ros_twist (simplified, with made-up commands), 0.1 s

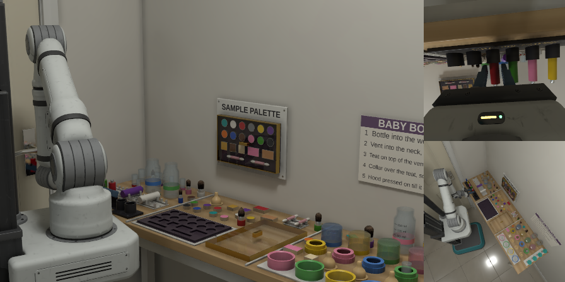R 279 395 52, 87 27 -42, -29 96 0, 30. Base. Camera -371 -1378 613, 48 85 -21, 87 -50 0

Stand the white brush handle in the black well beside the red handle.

twist: {linear: {x: 0.000, y: -0.004, z: 0.054}, angular: {x: 0.00, y: 0.00, z: 0.00}}
gripper: {position: 0.035}
cmd_vel: {linear: {x: 0.000, y: 0.000}, angular: {z: 0.00}}
